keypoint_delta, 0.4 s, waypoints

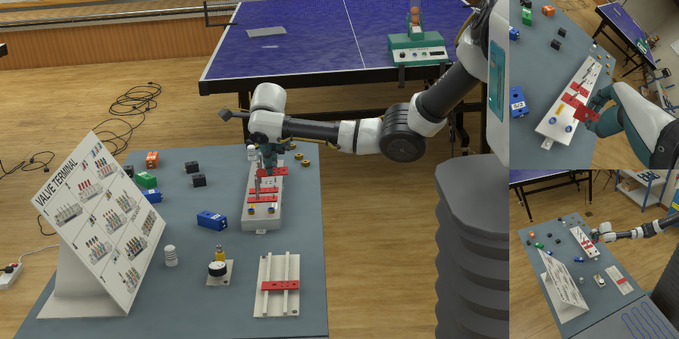R -18 653 1682, -1 100 0, 6 0 100, 20, tips 16 29 124, 24 64 125, 6 64 125, -10 43 56, -22 42 51. Base. Camera 795, -3 36 93, 100 9 0

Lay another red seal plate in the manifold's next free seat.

R500500500501500514499500485t502512497i499496499m500494498r500499501l501499501 B518409499
